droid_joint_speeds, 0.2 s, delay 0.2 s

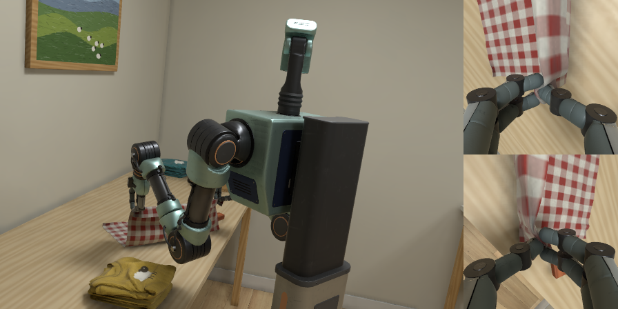R joints 9 -7 127 6 -111 -5, 486 -172 147, 41 20 -89, 90 9 43, 0, tips 0 -6 142, 12 6 145, -12 6 144. L joints 12 -7 124 3 -112 -12, 502 180 147, 39 -16 -91, -89 20 -42, 0, tips 0 6 143, 12 -5 144, -12 -7 144. Torso joints 711. Base. Camera -729 905 646, 72 -66 -19, -65 -75 12

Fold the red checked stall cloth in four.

[0.16, 0.04, -0.24, 0.00, -0.05, 0.26, 1.00, 0.000, 0.000, 0.000, 0.000, 0.000, 0.000, 0.000, 0.000, 0.000, 0.15, -0.04, -0.26, -0.10, 0.00, 0.25, 1.00, 0.000, 0.000, 0.000, 0.000, 0.000, 0.000, 0.000, 0.000, 0.000, 0.000, 0.000, 0.000, 0.00]
